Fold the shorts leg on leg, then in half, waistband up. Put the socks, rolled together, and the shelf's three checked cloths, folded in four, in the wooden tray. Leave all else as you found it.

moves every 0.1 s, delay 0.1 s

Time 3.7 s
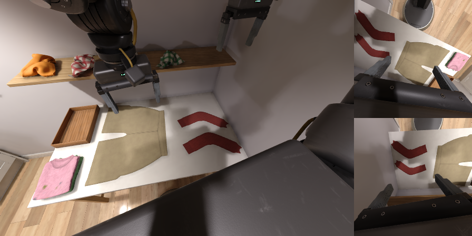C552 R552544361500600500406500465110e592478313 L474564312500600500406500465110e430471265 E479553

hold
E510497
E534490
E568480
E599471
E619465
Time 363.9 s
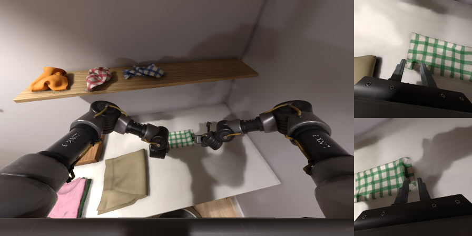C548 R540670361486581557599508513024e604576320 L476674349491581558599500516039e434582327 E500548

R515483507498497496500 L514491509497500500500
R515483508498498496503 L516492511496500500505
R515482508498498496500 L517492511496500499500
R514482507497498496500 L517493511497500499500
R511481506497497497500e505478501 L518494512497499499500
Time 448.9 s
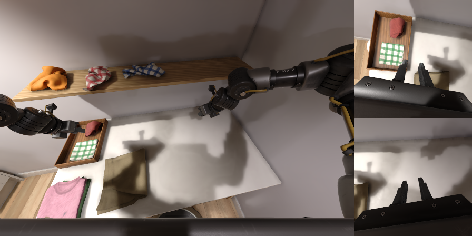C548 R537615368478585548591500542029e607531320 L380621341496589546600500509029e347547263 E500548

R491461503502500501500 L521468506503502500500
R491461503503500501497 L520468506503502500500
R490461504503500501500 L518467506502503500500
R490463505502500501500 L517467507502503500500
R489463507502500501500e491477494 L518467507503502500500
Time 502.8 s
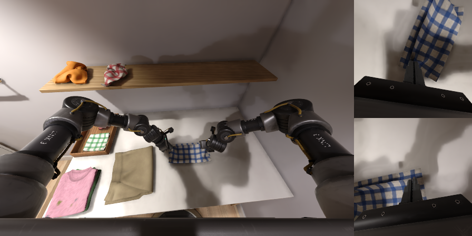C548 R550677351497589546600499509002e604576321 L494678346544589511525500403002e415577326 E500548

R500506506 L500506504500502499500
R500507507502500501500 L500507505500502499500
R500507508 L499507506501502499500
R500507507502500501500 L500507505501502500500
R499507507 L500507505500502500500
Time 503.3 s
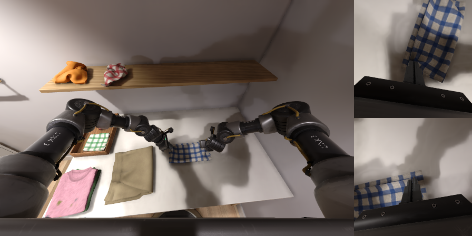C548 R550681354496588548600500509002e604578320 L493681348546588510522500402002e416579325 E500548

R500506506501500500500 L500506504500502499500
R500504505501500500500 L500504504
L500502502500501500500
R500501501 L500501501
hold
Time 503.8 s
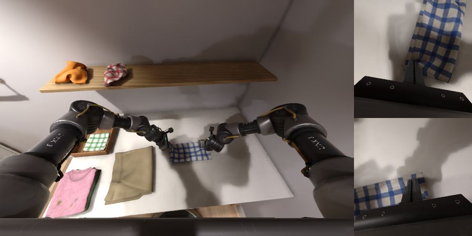C548 R550683357495587549600500509002e603580320 L494684350546588509519500402002e418581325 E500548

hold
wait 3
R500500499
hold
hold
hold
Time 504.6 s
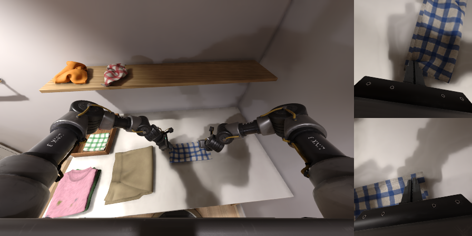C548 R550683357495587549600500509002e603580320 L493684350546588509519500402002e418581325 E500548

R500500501 L499500501500501500500
R500500503 L499500501500502500500
R500501504501500500500 L499500501
R500501503 L499500502500502500500
R500501503 L498500502
R499500503 L499501502500501500500
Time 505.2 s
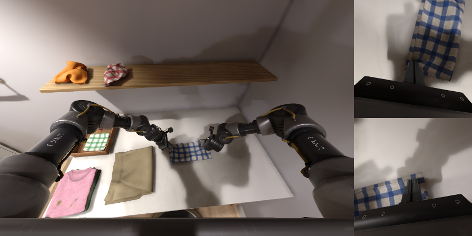C548 R550684358495587550600500509002e603580320 L493684351546588508517500401002e418580325 E500548

R499500502 L499501501500501500500
R500500501
hold
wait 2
R500501500 L500501500
hold
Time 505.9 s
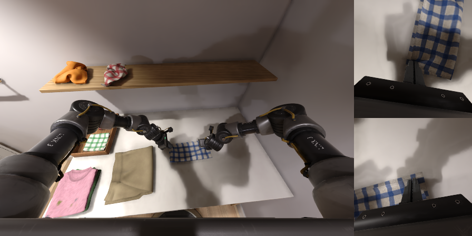C548 R549684359495587550600500509002e602580320 L493684351547588507516500401002e418580325 E500548

R500501500 L501501500
R501501501500501500511 L500501501500500500511
R503501501 L500501503
R505500500500500500512 L499501505500500500518
R505500500 L499500505
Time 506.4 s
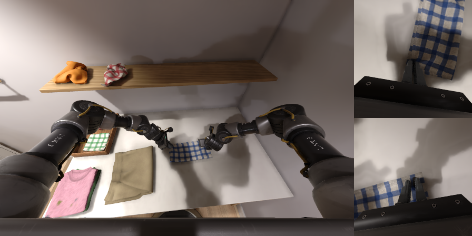C548 R550684359496587550600500508019e603581320 L493684352547588507516500401019e419581325 E500548

R504499500 L500500503
L500499502
hold
hold
hold
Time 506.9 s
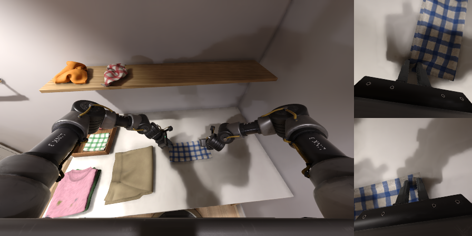C548 R552684359496587550600500508020e604580320 L492684354547588507515500401020e419581325 E500548

R501491500 L500491499500499501500
R502481500500500499503 L500482499500497502504
R503474499 L500479500500493502500
R503470499500499500500 L502481499499490502508
R506469498500498500500 L504483499499487503500
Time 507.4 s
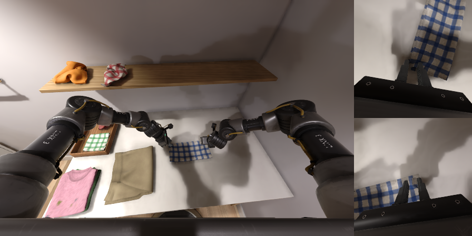C548 R553674359496586550600500509023e607573320 L493676354543589511525500403028e417575326 E500548

R509471497 L507486498499486503503
R510472496500499500500e513477498 L509487497498485503500
R511473496500498500500e514478496 L511489496498485502503
R512475495e515479495 L512491496499486502500
R511475495500498500500 L513492495499486503503
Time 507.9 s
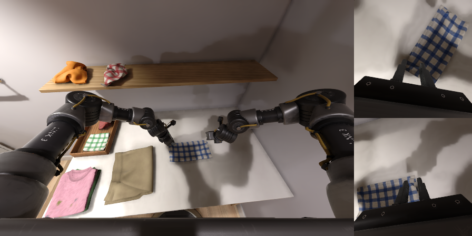C548 R558659357494586550599499512023e615562318 L498670352535592519550499413034e422572328 E500548

R511474495 L513493495498485503500
R511474495499499500500 L514495495498485503503
R508473497499498500500 L513497496499485503500
R506473498500498500500 L512498496499485503500
R504472499500498500500 L511500496498486502500
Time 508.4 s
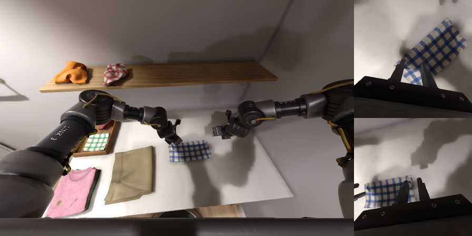C548 R563646355493587550599500515023e621553315 L504667350525594525570500429040e431572329 E500548

R503470500500498500500 L511500496498485501504
R502469500501498500500e504474495 L511500497498485501500
R502469500e503475495 L511500497498485501500
R502469500500499500500e503476494 L511501496498485501500
R502469500500498500500 L511501495497486501504
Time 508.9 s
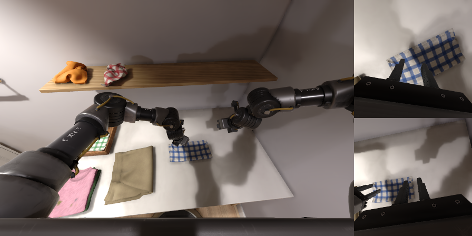C548 R565628355491586550598500518023e625539310 L511668348515595527589499453044e445575329 E500548

R501468501501498500500 L511501496497486501500
R501469500501498500500 L511501497498485501500
R501468500500498500500 L511502496498485501500
R501468500500498500500 L511502496498485501504
R501467500501498500500 L511503496498485501500
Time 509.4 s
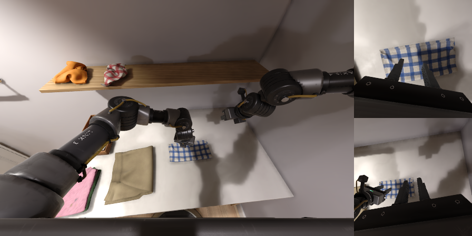C548 R565610355489585551598500522023e628528305 L517668346506597525598499480052e456578326 E500548

R500466500501498500500 L511504496498486501500
R500466500500498499500e501477489 L512504496498486501500
R500467500500498500500e499478489 L511504496498486501503
R500474500 L508504497498488500500
R500482500500499500500 L506503498499492500500
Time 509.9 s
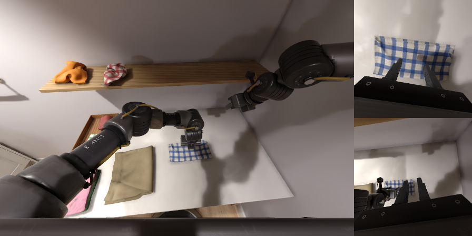C548 R566594355487585551597500525023e629519300 L522670344499598522600500504055e466580323 E500548

R499491500 L503502499
L501500500500499500500
hold
hold
R500500500 L500503500
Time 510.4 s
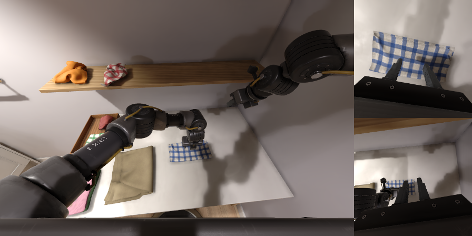C548 R566591355487585551597500526023e630516298 L523671344498598521600500509055e469581321 E500548

L500507500
L501512500
L501514500
L500515500500499500500
L500515500
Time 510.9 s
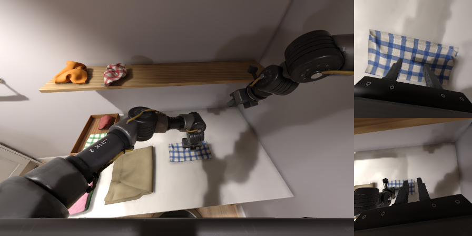C548 R566591355487585551597500526023e630516298 L523676344498598521600500509055e470584320 E500548

L501515499
L501514500500499500500
L501511500
L500508500
hold
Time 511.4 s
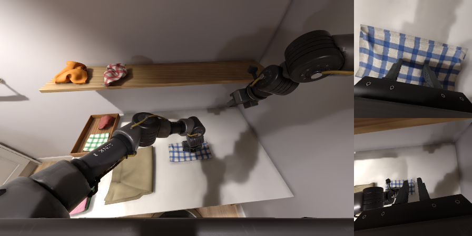C548 R566591355487585551597500526023e630516298 L524684344497598521599500511055e473588317 E500548

hold
hold
L500501500
hold
L500502500
L499503501
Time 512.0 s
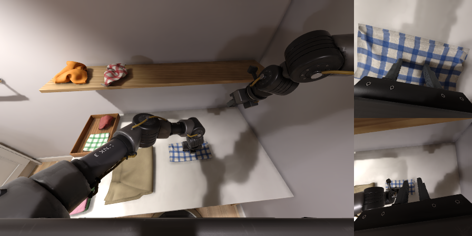C548 R566591355487585551597500526023e630516298 L524685344497598521599500511055e473589317 E500548

L499503500
L500503500
L500503501500500499497
L499503500500500499496
L499503500500500500508
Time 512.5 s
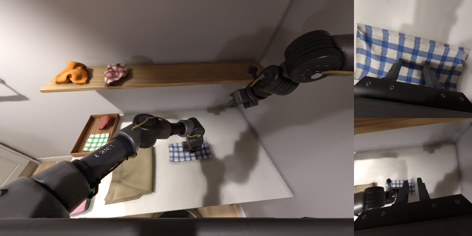C548 R566591355487585551597500526023e630516299 L524685344498598521599500511055e473589317 E500548

L500503501500500500508
L500503501500500500497
hold
L500502500500500500497
hold
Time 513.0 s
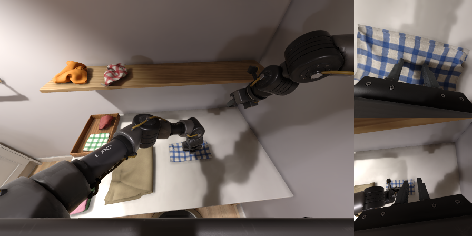C548 R566591355487585551597500526023e630516299 L524685345498598521599500511045e473589317 E500548

L500503500500500500497
hold
L499503500500500500497
hold
L499503500500500500497
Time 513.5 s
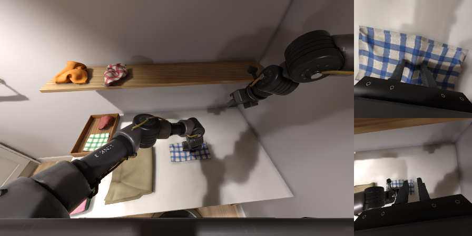C548 R566591355487585551597500526023e630516299 L524685345498598521599500511040e473589317 E500548

hold
L500503500500500500497
hold
L500502500500499500497
hold
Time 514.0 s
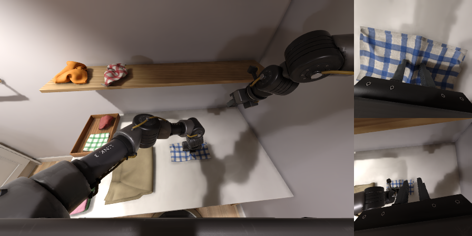C548 R566591355487585551597500526023e630516299 L524685344498598521599500511032e473589317 E500548

L500503500500500500497
hold
L499503500500500500497
hold
L499503500499500500497
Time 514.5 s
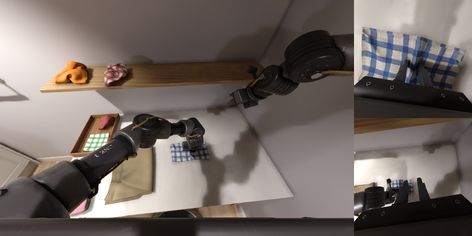C548 R566591355487585551597500526023e630516299 L524685345498598521599500511026e473589317 E500548

hold
L500503500500500500497
hold
L500503500500500500497
hold
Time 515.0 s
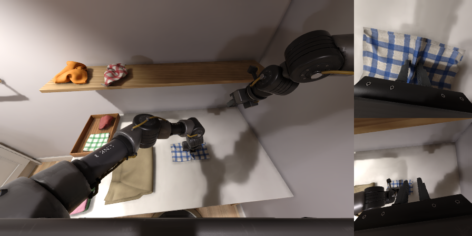C548 R566591355487585551597500526023e630516299 L524685345498598521599500511021e473589317 E500548

L499503500500500500497
hold
L499503500500500500497
hold
L500503500500500500497
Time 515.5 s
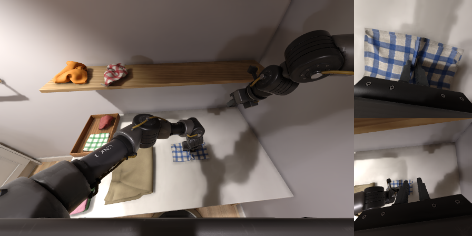C548 R566591355487585551597500526023e630516299 L524685345498598521599500511013e473589317 E500548

hold
L499503499500500500497
hold
L499503500
hold
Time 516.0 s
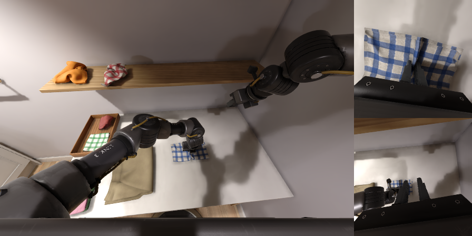C548 R566591355487585551597500526023e630516298 L524685344498598521599500511010e473589317 E500548

hold
L499503500500500500497
hold
L498503500500500500497
hold
hold
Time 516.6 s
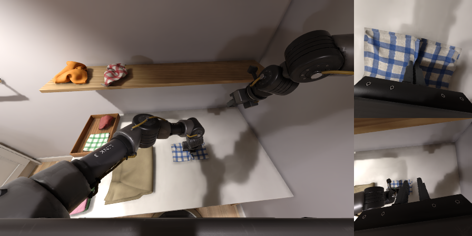C548 R566591355487585551597500526023e630516299 L524685344498598521599499510003e472589317 E500548

hold
L499503500499499500497
hold
L498503500500500501500
L498503500500500501504
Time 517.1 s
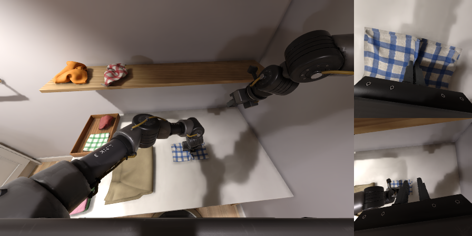C548 R566591355487585551597500526023e630516299 L524685344498598520599499511003e473589317 E500548

hold
L499503500500500500500
hold
hold
L499499500
L499498500
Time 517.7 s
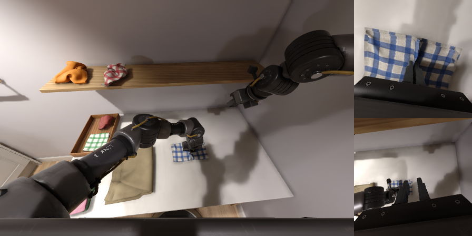C548 R566591355487585551597500526023e630516299 L524685344498598521599500511003e473589317 E500548

L499495500
L499492500
L499490500
L500489499
L500490500
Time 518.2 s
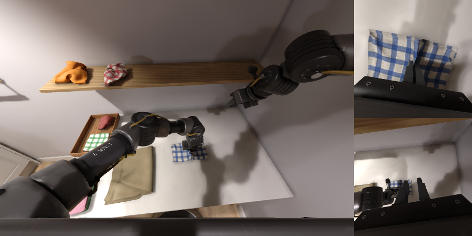C548 R566591355487585551597500526023e630516298 L524681344498598521599500511003e471587318 E500548

L500491500
L500490500
L500490499
L500492500
L500495500
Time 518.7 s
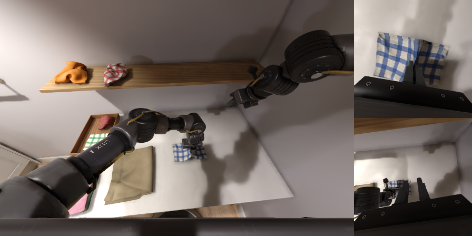C548 R566591355487585551597500526023e630516298 L524676344498598521599500511003e470584320 E500548

hold
hold
hold
L500494500
L500487500
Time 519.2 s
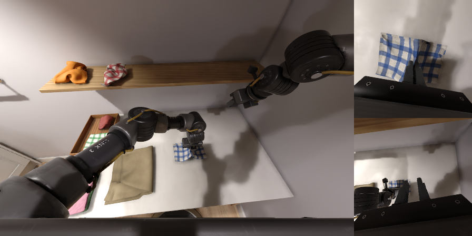C548 R566591355487585551597500526023e630516298 L524675344498598521599500511003e470584320 E500548

L500480500
L500477500
L500476500e501481506
L500475500e502474507
L500475500500501501500e501473506
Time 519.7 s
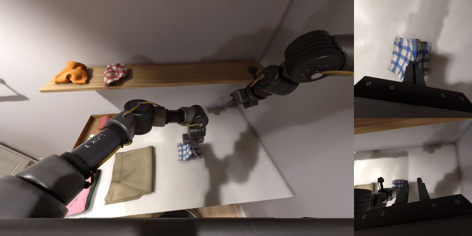C548 R566591355487585551597500526023e630516298 L524662344498598521599500511003e469574323 E500548

L499474500e500473505
L496473500e497467506
L494472500499501500500e497464506
L492475501e493467505
L490478502e492476505
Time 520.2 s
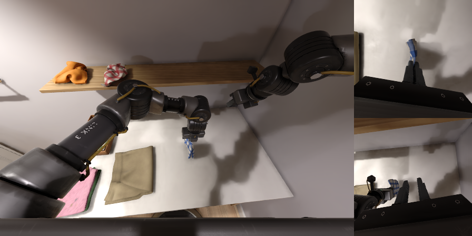C548 R566591355487585551597500526023e630517298 L522650344498598521600500509003e468561326 E500548

L488485501500501500500e489481505
L487490502e488482504
L483493504e485487504
L480495504e481493505
L476496506e478493505
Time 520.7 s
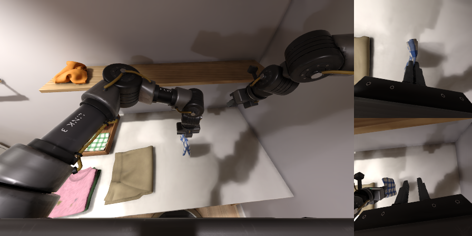C548 R566591355487585551597500526023e630516298 L513643346498598521600500509003e460549329 E500548

L474496507e475494505
L473497506e475496504
L473497507
L472498507
L473498507
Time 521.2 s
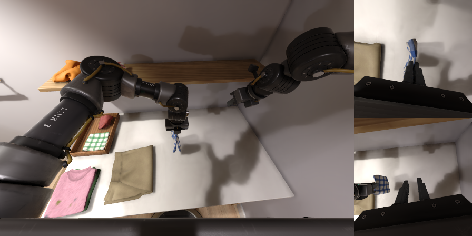C548 R566590355487585551597500526023e630515298 L499640350498598521600500509003e446545331 E500548

L475500506
L476500507
L476500507
L476500507
L475500507
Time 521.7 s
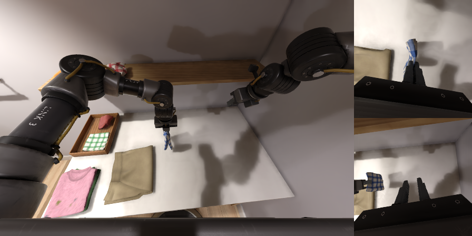C548 R566590355487585551597500526023e630515298 L486640354498598520600500509003e433545331 E500548

L476499508
L476499508
L476500508
L476500507
L476499507
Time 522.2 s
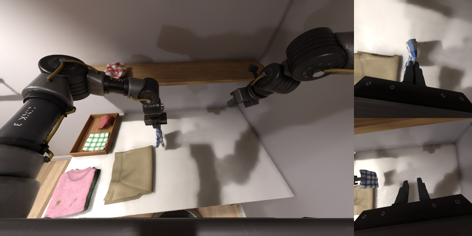C548 R566590355487585551597500526023e630515298 L473640358498598520600500509003e421544330 E500548

L476499506
L476500506
L476500505
L476500505
L476500504
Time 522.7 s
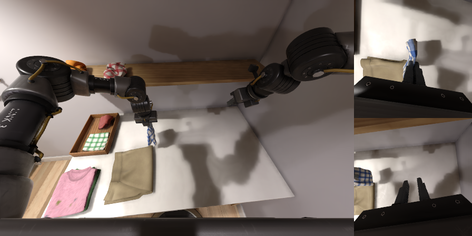C548 R566590355487585551597500526023e630515298 L460640361498598520600500509003e410544327 E500548

L475500504
L475500504
L475500504
L475501503
L475501503
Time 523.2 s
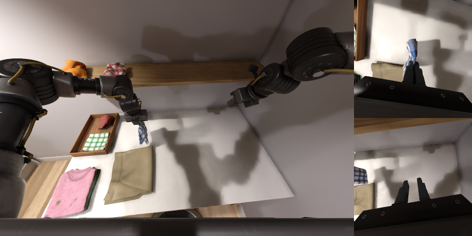C548 R566590355487585551597500526023e630515298 L446640363498598520600500509003e400544323 E500548

L475502503
L476501503
L475502503
L475502503
L476502502
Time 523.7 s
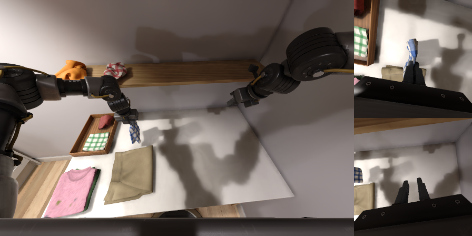C548 R566590355487585551597500526023e630515298 L433641365498598520600500509003e390545319 E500548

L475502501
L475502500
L475502500e486499491
L476502500e487497491
L476503500
